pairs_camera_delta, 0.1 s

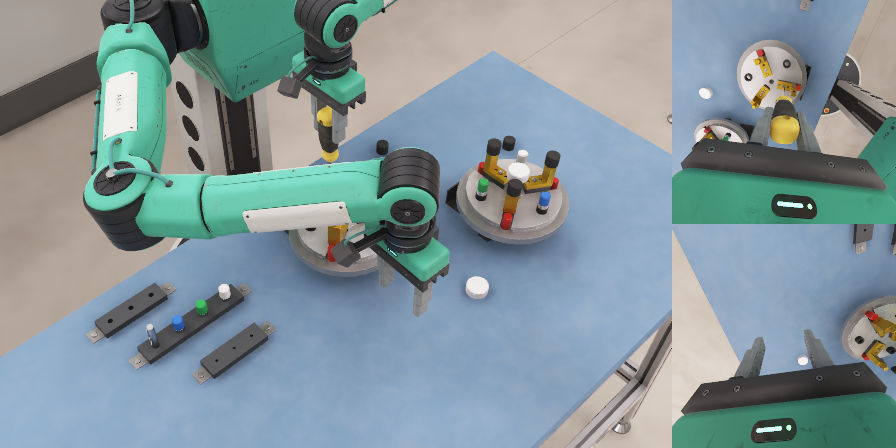R 92 93 1107, 3 66 75, -66 -56 51, 56. L -10 -150 1264, 1 65 76, -69 -54 48, 31. Base. Camera 1116, 0 -66 -75

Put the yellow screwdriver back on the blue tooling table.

R: position x=+0 y=-38 z=+12 rotation rx=+3.9 ry=+3.2 rz=-2.9 | L: position x=+15 y=-17 z=-13 rotation rx=-2.7 ry=-2.6 rz=+1.3 grip=-31 | base forward=+0 left=+0 turn_left=+0.0
